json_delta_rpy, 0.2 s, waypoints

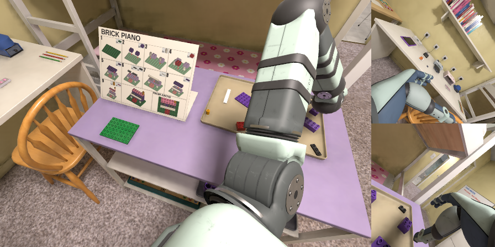R 30 -752 120, -5 -47 -88, -14 -87 47, 69, tips 13 -2 105, 20 78 106, 5 81 105, -8 33 56. L 501 260 257, 78 -62 9, -61 -73 31, 81, tips 13 10 103, 18 -89 104, 3 -89 105, -11 -90 102. Base. Head -47 53. Camera 102 -55 589, 40 -44 -80, -74 -68 0

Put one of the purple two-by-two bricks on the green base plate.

{"right": {"position": {"x": 38.0, "y": -16.7, "z": -7.2}, "rotation": {"roll": 7.8, "pitch": -4.7, "yaw": -13.7}, "grip": 0.58, "thumb": {"thumb_x": 0.0, "thumb_y": 12.5, "thumb_z": -0.1}, "index": {"index_x": 0.0, "index_y": -9.5, "index_z": 0.0}, "middle": {"middle_x": 0.0, "middle_y": -12.4, "middle_z": 0.0}, "ring": {"ring_x": 0.0, "ring_y": 0.0, "ring_z": -0.1}}, "left": {"position": {"x": 0.0, "y": -0.3, "z": 0.3}, "rotation": {"roll": 0.0, "pitch": -0.1, "yaw": 0.0}}, "base": {"forward": -0.1, "left": -0.2, "turn_left": 0.1}, "head": {"pan": 0.2, "tilt": 0.0}}
